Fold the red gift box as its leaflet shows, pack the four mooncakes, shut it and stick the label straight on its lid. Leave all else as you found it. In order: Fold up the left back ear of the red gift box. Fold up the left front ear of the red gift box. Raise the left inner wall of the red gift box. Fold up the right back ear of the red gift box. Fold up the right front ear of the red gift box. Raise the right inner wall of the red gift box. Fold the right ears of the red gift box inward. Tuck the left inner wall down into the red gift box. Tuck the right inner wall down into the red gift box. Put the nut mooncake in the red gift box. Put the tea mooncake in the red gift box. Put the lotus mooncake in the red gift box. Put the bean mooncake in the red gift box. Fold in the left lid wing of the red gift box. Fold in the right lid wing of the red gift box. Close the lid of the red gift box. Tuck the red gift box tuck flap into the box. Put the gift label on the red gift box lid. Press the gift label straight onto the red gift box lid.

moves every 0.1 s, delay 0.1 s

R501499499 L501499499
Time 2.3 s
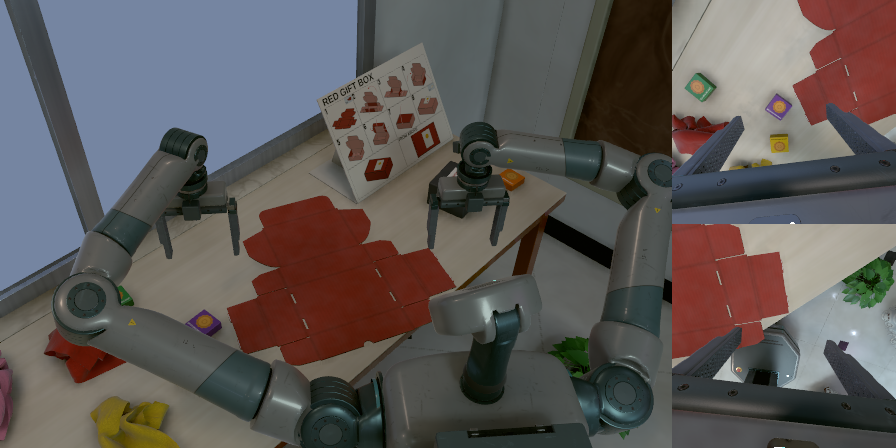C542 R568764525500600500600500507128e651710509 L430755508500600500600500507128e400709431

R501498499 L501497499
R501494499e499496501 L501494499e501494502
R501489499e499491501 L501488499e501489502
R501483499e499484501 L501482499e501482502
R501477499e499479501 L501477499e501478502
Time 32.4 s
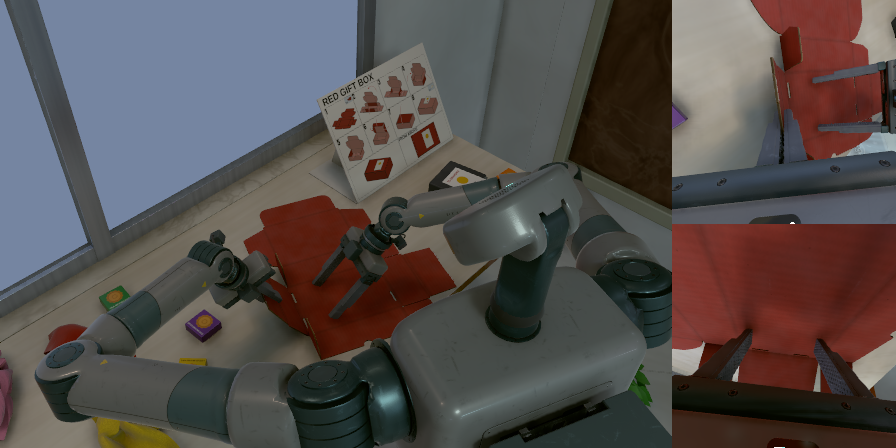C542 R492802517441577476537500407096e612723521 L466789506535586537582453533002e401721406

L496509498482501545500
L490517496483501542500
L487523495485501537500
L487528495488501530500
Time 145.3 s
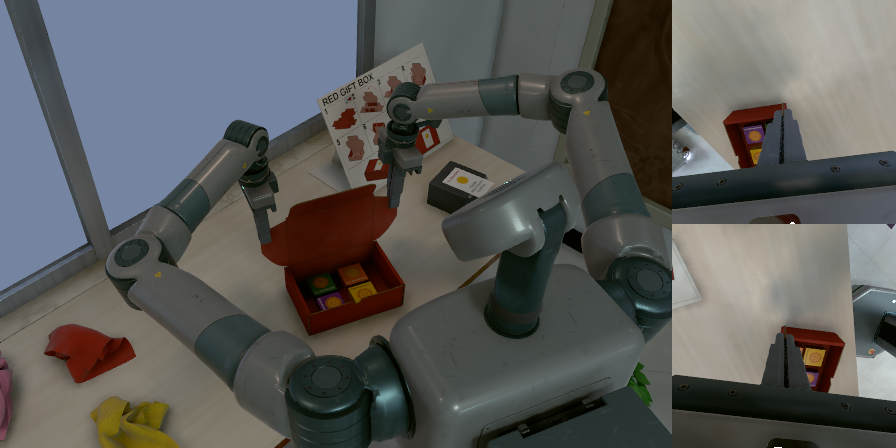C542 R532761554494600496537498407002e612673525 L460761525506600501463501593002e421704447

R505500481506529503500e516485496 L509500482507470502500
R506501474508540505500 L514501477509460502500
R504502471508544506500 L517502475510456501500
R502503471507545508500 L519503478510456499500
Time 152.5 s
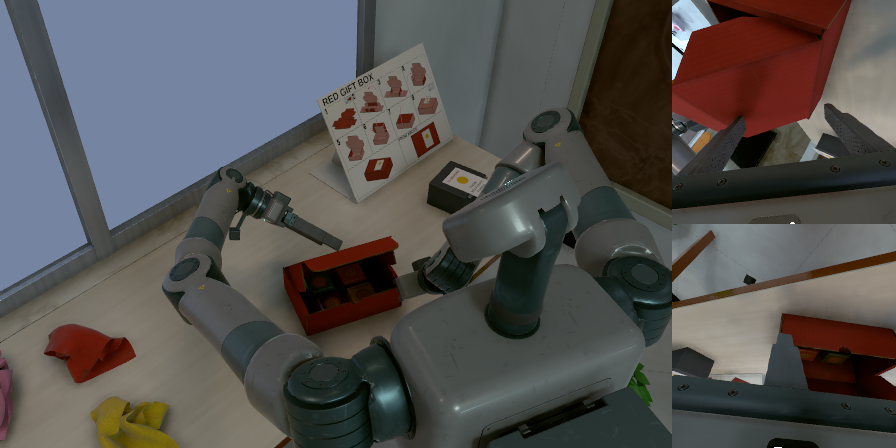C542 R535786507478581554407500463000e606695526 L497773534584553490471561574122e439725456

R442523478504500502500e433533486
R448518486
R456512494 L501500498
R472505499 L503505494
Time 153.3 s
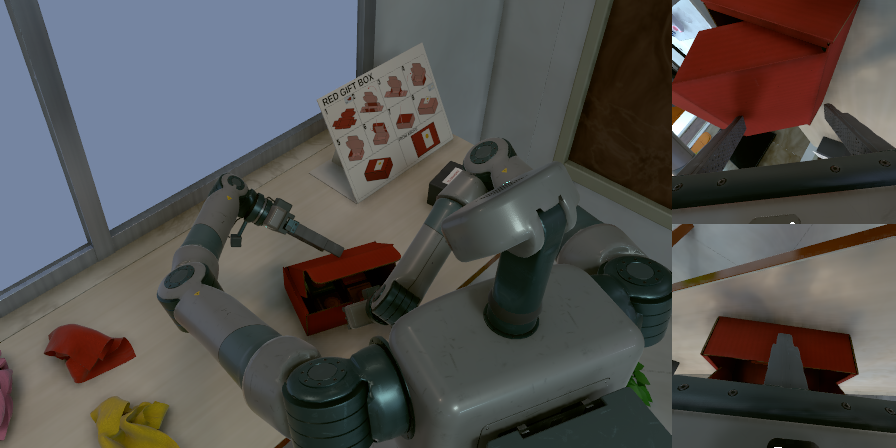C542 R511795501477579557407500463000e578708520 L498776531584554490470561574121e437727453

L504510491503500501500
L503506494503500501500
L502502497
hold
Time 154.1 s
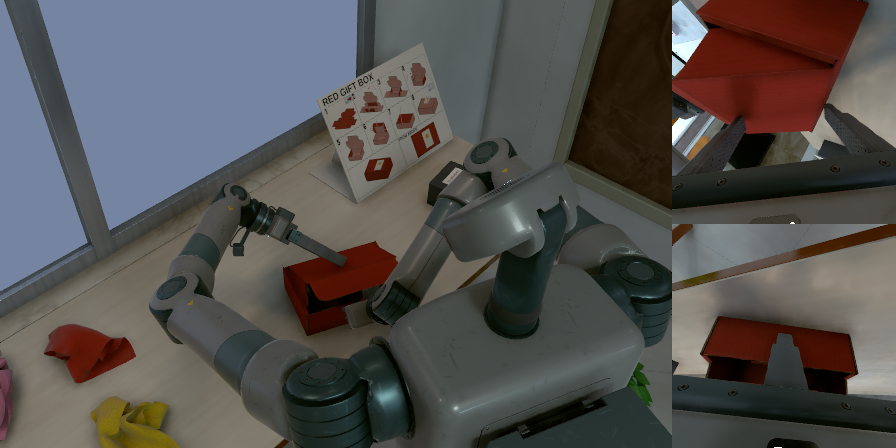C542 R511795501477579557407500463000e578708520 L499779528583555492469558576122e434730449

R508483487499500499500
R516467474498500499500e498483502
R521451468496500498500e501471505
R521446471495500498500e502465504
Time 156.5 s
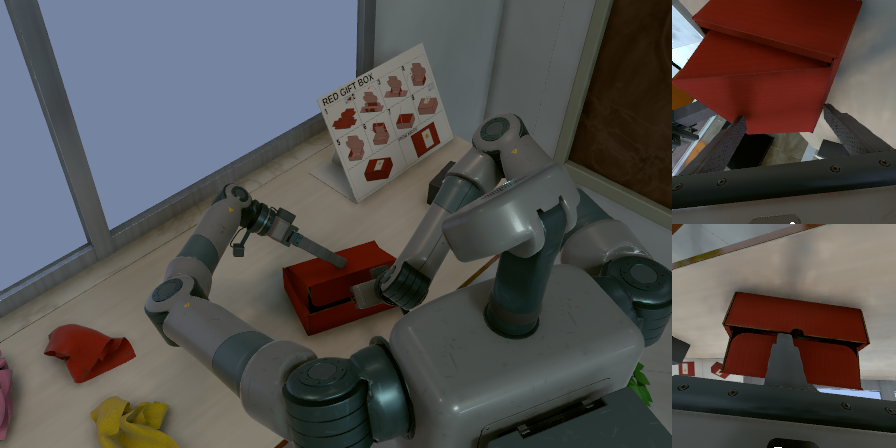C542 R514784507476576560407500462000e581696522 L499780528582557495468553579119e432730448

R501500498 L503506494513501505500
R502499495 L503506494513501505500
R506495487 L503506495512501505500
R509491479e491500497 L503506495512500505497
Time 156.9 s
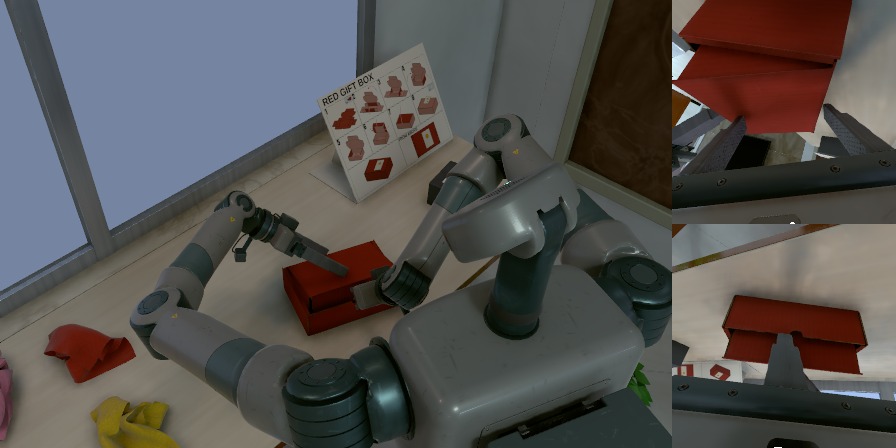C542 R515784505475577560407500462000e582696523 L499782527578562504465538585119e427731442

R511486474 L503507496513500505497
R510484474 L503508496514501506500
R508488481 L502510496514501506500
L502510497513501506500
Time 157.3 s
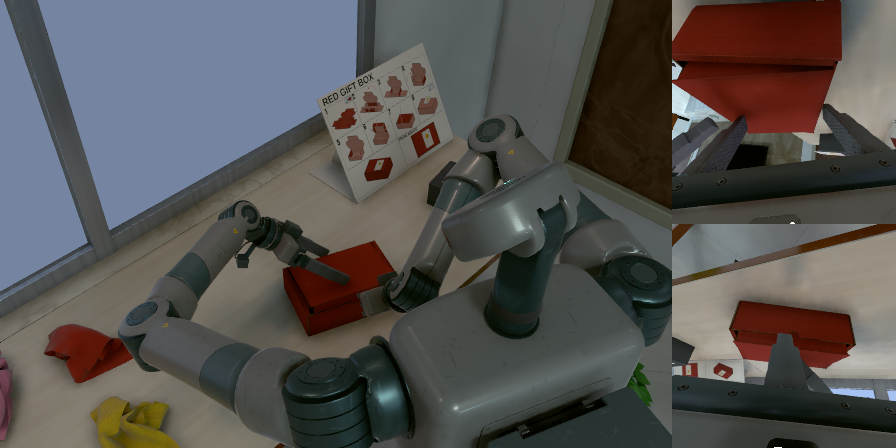C542 R518780498475576560407499462000e579696522 L500784526574565514463523590116e423733437

L502509498509500504500
R501499499 L502505499505500502500
hold
L501500499
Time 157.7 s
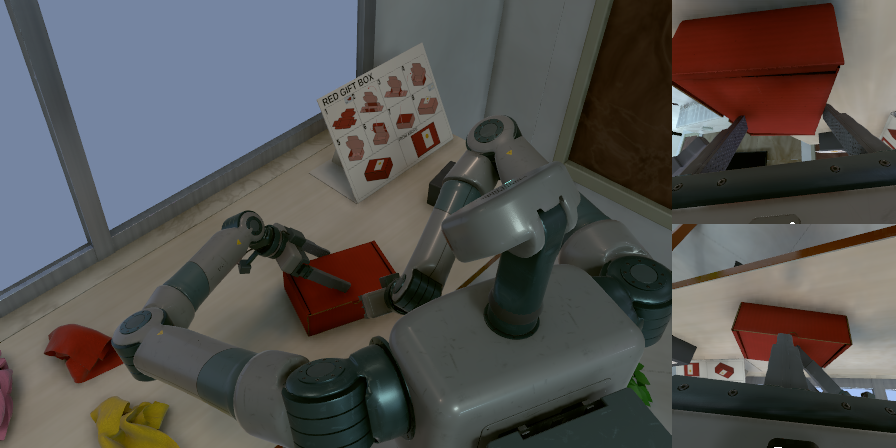C542 R518779496475576560407500462000e578696521 L500787526572567520463513592116e420734433

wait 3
R519497512493503497530 L501491500501500500507
R538495524485505495500e568474515 L500482501
R554492534479507494500e597464515 L500474502e498493503
R559491535477507495500e605463508 L502472502500502502500e498486507
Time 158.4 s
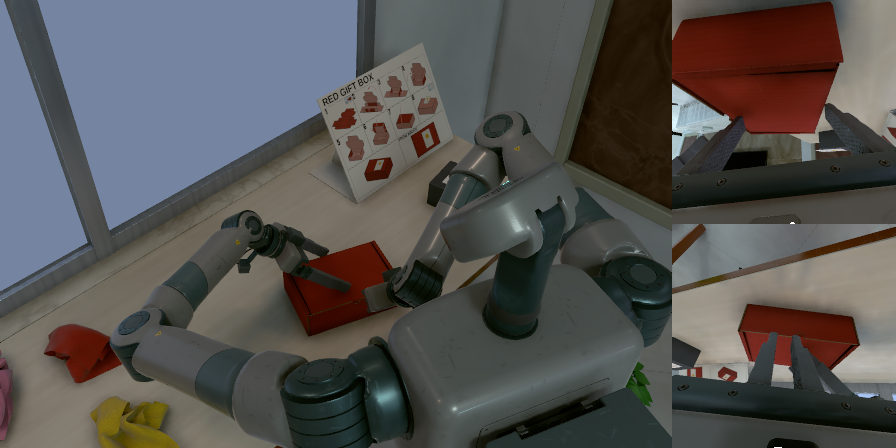C542 R523779500479581556406500465030e586693524 L499785526572566520463512592123e420733433

R558491535476507496500e604468499 L504477501503510506500e504482518
R555490535476507498500e601473491 L504481501506520511460
R552492537477506502500e598484483 L505488501509530516460
R551494539477506505500e595493477 L505490502511535518460
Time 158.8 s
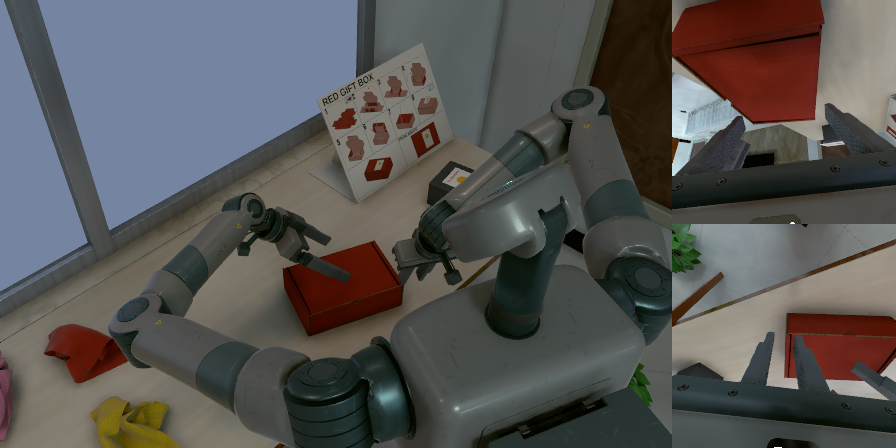C542 R542776512488594533404497473030e620682525 L500777526570570516471507595115e420728437

R550496540477505508500e586501473 L505492502512537520460
R549495540478505509500 L504491502512537520460
R548494540478505510500 L503491503512537521460
R547494540480506511500 L502491503512537521463
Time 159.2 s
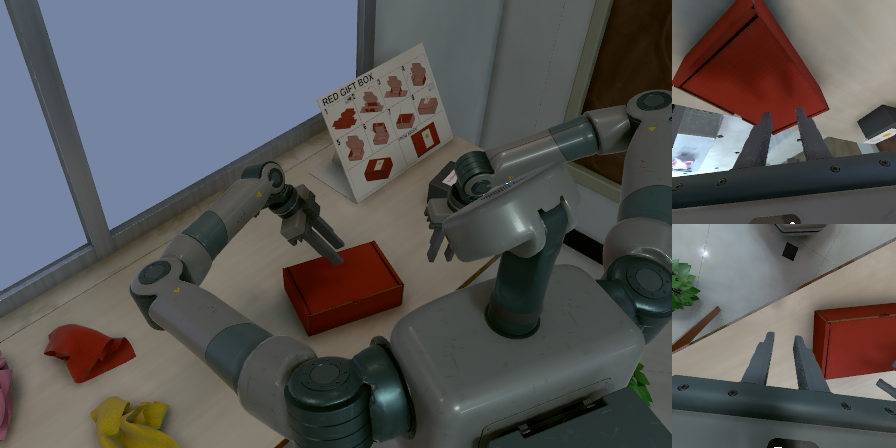C542 R559774526483598507403485482030e651680517 L502775527556583499512492599036e428718450

R546495541484507514500 L502491504512538521500
R545497543488508518500 L501490505511538521500
R545498544491509520500 L501490506511537521500
R545498545493509521500 L501489507512537520500
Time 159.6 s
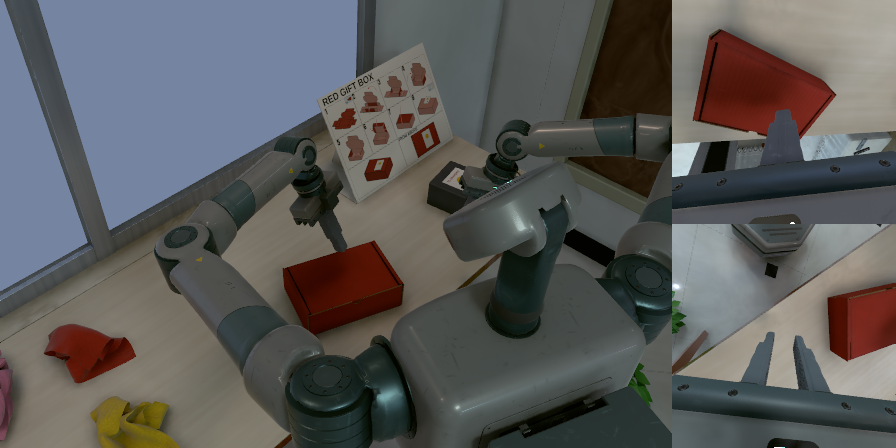C542 R574773541468594489406467494030e668686508 L503772529532594492555488582000e438708460

R544497545493510521500 L502489507512537520500
R544497546495510520500e513518489 L501490507511535519500
R543498549500512520500 L501492505508525514500
R543499552507515519500
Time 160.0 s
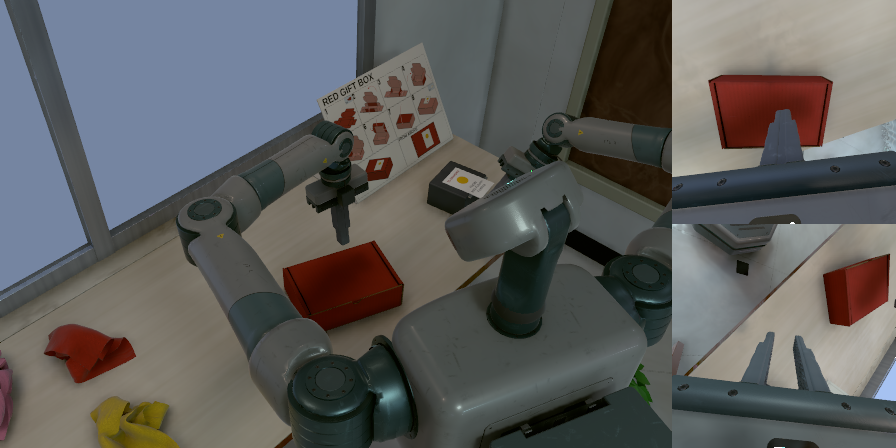C542 R589773556445582485417446508030e677693501 L503769532506600497586496550000e446700467

R543500554512517519500
R544500555514519519500
R544500555515519518500
R543499553515519517500 L499499499500500500500
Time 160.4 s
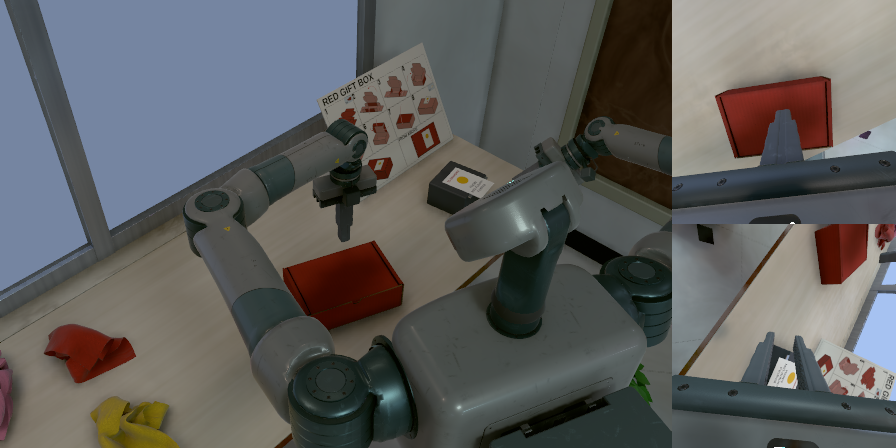C542 R604773575426568503434427516030e682700496 L504768533499600500592501540000e448697468

R531499538511514512500
hold
hold
hold
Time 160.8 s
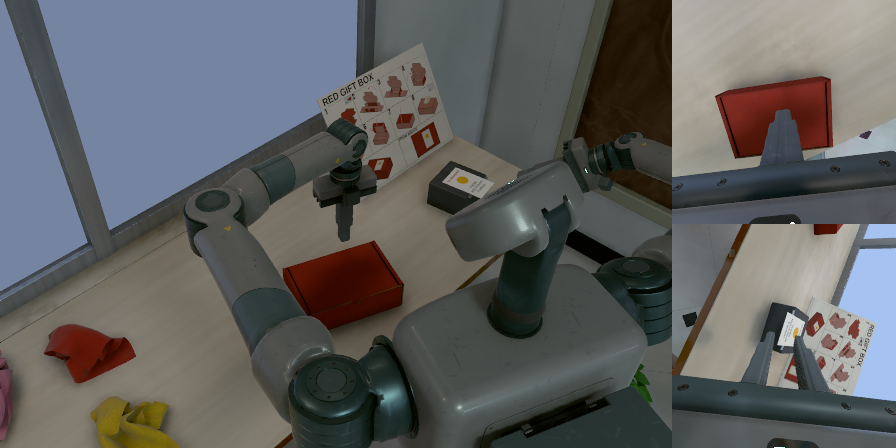C542 R616773590419554524449416516030e684706494 L504768533499600500592501540000e448697468

L499499498
hold
hold
hold
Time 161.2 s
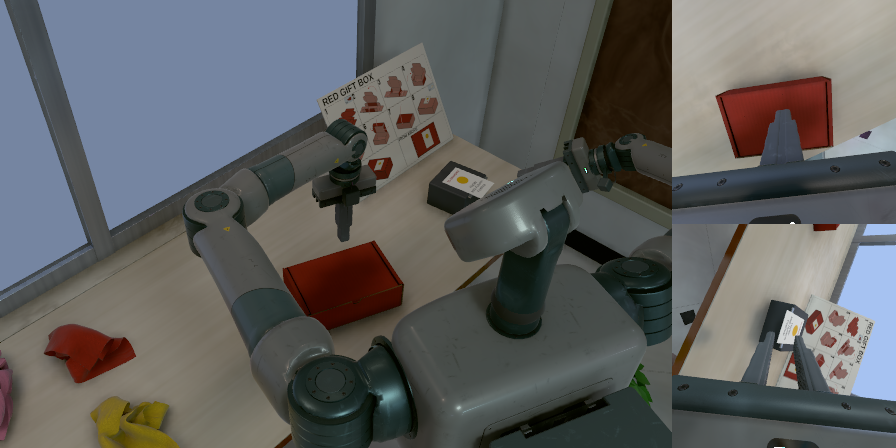C542 R616773590419553525449415516030e684706494 L503768533499600500592501540000e448697468

R498498498 L499500498
L498500498
hold
R499498498
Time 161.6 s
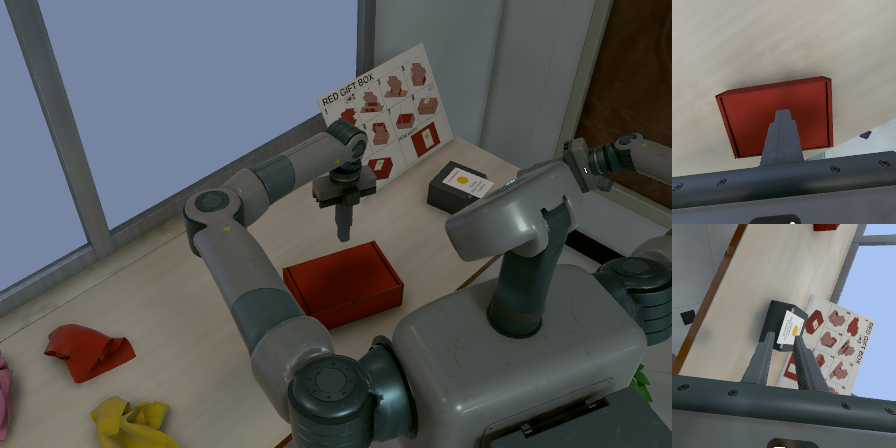C542 R615773590419553525449415516030e684706493 L503768533499600500592501540000e448698468

hold
hold
R491506500503499509500
R483514502506499518500
R478521504508500525500
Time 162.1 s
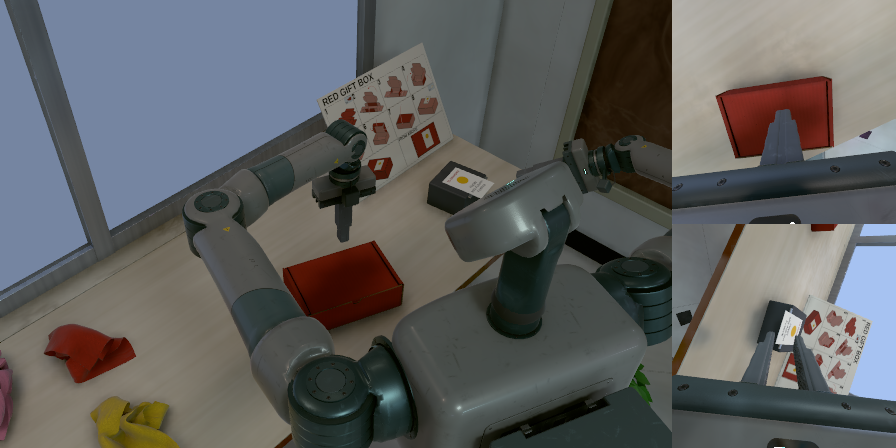C542 R614774590417549525453413514030e684707494 L503768533499600500592501540000e448698468

R478522506509501528500
R480521506509501528500
R481520505509501526500
R480516504508501521500
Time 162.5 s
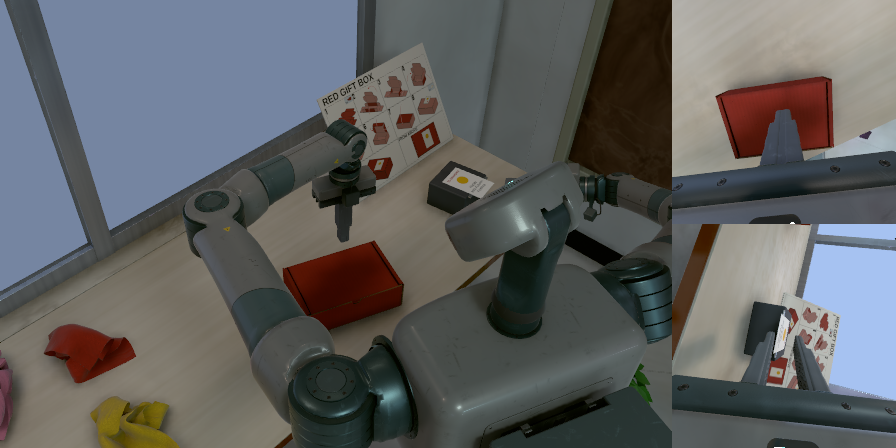C542 R607782592406518528483402506030e674725497 L503768533499600500592501540000e448698468

R476511504506501515500
R473504505
R472501505501500504500
R478498504
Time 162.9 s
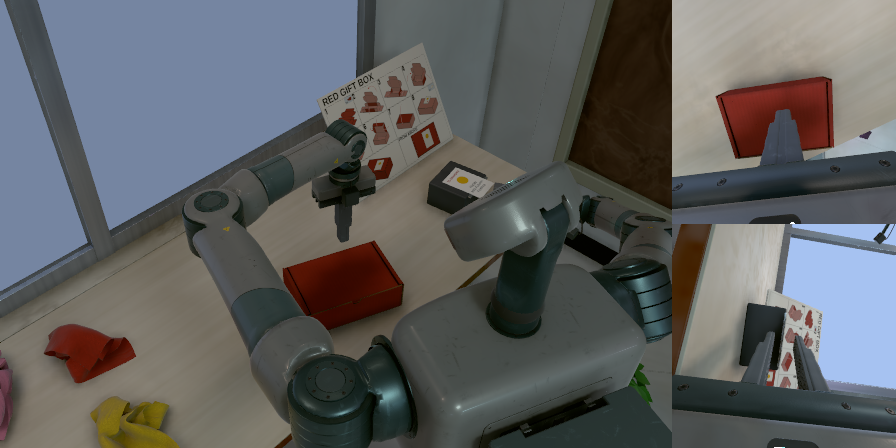C542 R599786594404501530499400500030e656741501 L503768533499600500592501540000e448698468

R487498501500500500470
hold
hold
hold
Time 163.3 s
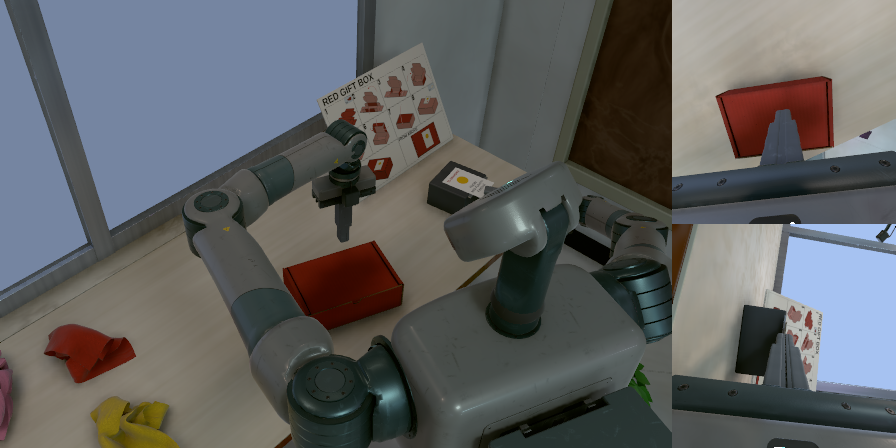C542 R595786595404500529500400500000e653742502 L503768533499600500592501540000e448698468

hold
hold
hold
hold
R499497498
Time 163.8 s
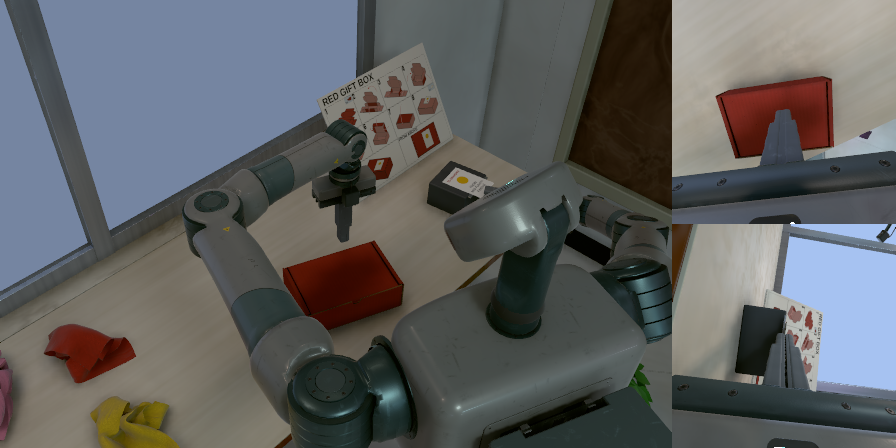C542 R595786595404500529500400500000e653742502 L503768533499600500592501540000e448698468

R499496497
hold
hold
hold
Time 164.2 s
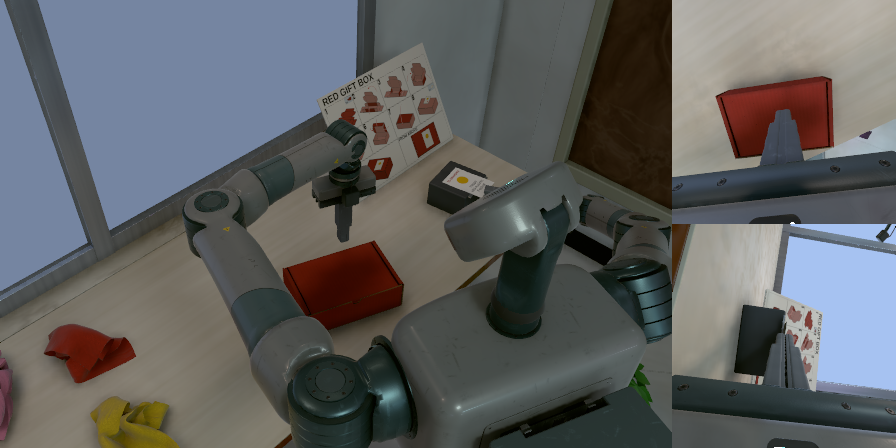C542 R595786595404500530500400500000e654741502 L503768533499600500592501540000e448698468

R503492495
R506484492
R509472488e535480490
R508464484e543474486
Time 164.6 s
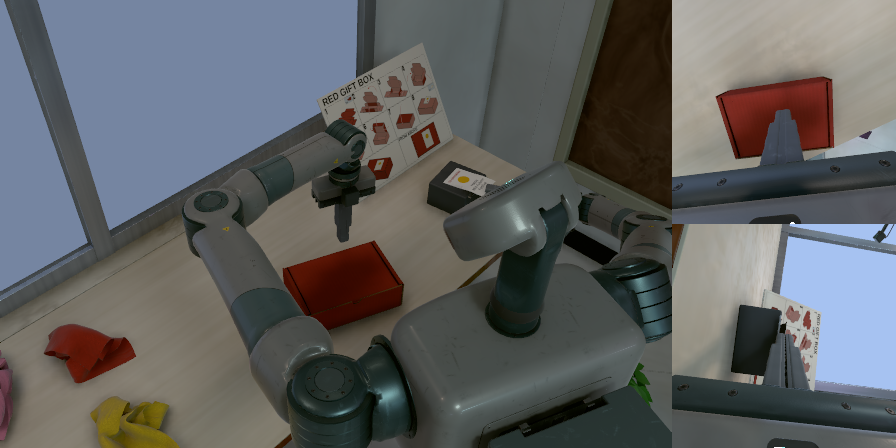C542 R596783595404500530500400500000e657740501 L503768533499600500592501540000e448698468

R496469478500503500500e546475480
R484478472499505500500
R473487465499507500500
R465491460499509499500
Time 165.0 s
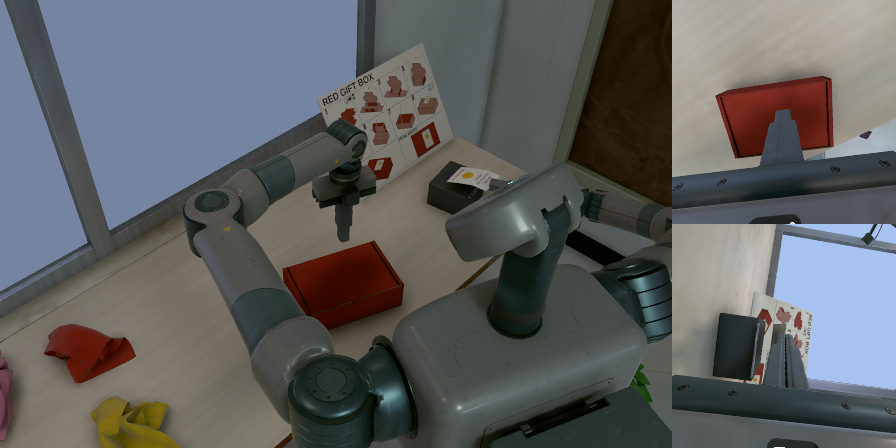C542 R595774588406501533500400501000e673731494 L503768533499600500592501540000e448698468

R459495454499510499500
R455496451498510499500
R455497450498510499500
R457497453498509499500
